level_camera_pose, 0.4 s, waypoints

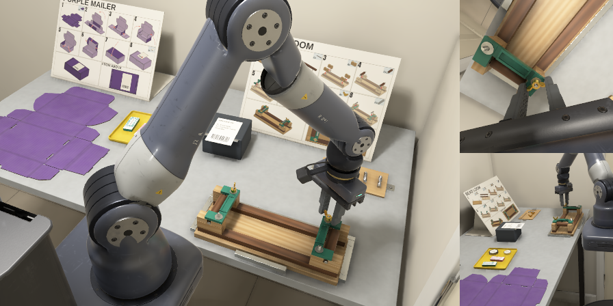R 237 694 633, 0 100 0, -54 0 84, 30. Base. Camera 789, 1 64 77, 100 -2 0
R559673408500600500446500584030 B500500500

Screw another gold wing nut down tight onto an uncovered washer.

R559674408500600499416500555045
